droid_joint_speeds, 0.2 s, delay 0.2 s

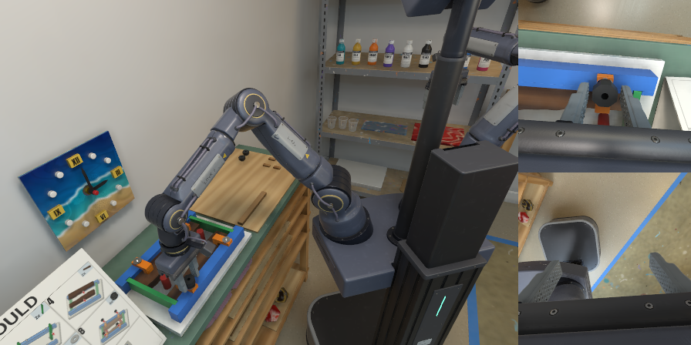R joints -19 -11 -16 100 -23 91 3, 312 -317 1136, 0 0 -100, 0 -100 0, 110. L joints 65 23 -63 87 33 67 100, -76 632 954, -1 -1 -100, -78 63 0, 39. Torso joints 496. Base. Camera -591 507 1591, 82 -12 -56, -20 -98 -7

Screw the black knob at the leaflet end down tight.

[0.00, 0.00, 0.00, 0.00, 0.00, 0.00, 0.00, 0.00, 0.00, 0.00, 0.00, 0.00, 0.00, 0.00, 0.00, 1.00, 0.000, 0.000, 0.000, 0.00]
